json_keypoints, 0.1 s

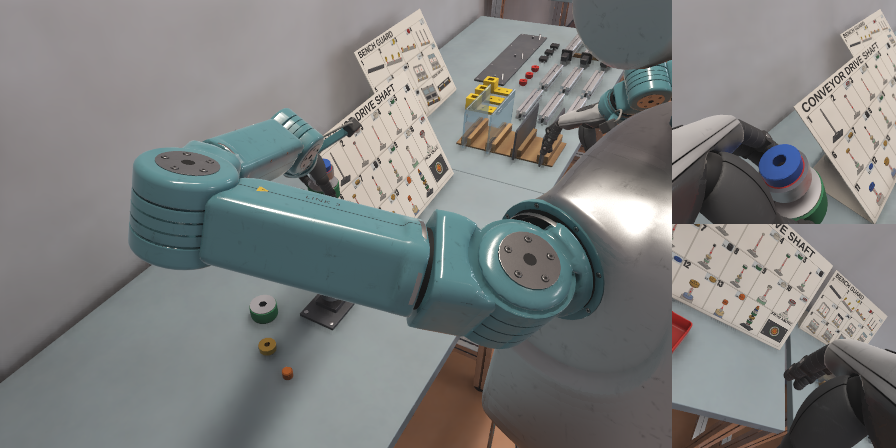R 404 -339 213, 0 0 -100, 100 0 0, 96, tips 15 -12 123, 21 106 124, 4 106 125. L 529 163 291, 0 -41 -91, -100 1 0, 48, tips 15 -15 124, 24 -79 125, 6 -78 125. Base. Camera -194 554 844, 69 -39 -61, -54 -84 -6
{"right": {"points": [404.0, -338.6, 332.9, 346.0, -338.6, 212.9, 462.0, -338.6, 212.9], "thumb": [15.0, -12.0, 123.1], "index": [21.2, 105.6, 124.3], "middle": [4.1, 106.3, 125.3]}, "left": {"points": [529.8, 212.7, 400.5, 495.2, 163.4, 291.2, 563.6, 162.6, 291.3], "thumb": [14.8, -15.4, 124.2], "index": [23.6, -79.3, 125.2], "middle": [5.9, -78.3, 125.2]}, "base": [0.0, 0.0, 0.000]}

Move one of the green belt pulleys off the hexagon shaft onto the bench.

{"right": {"points": [404.0, -338.3, 332.6, 345.9, -338.3, 212.6, 461.9, -338.3, 212.6]}, "left": {"points": [529.9, 213.2, 401.6, 502.8, 163.7, 292.4, 556.5, 163.2, 292.5], "thumb": [17.0, -36.0, 120.3], "index": [22.5, -68.9, 123.6], "middle": [6.1, -68.1, 123.2]}, "base": [0.0, 0.1, 0.000]}
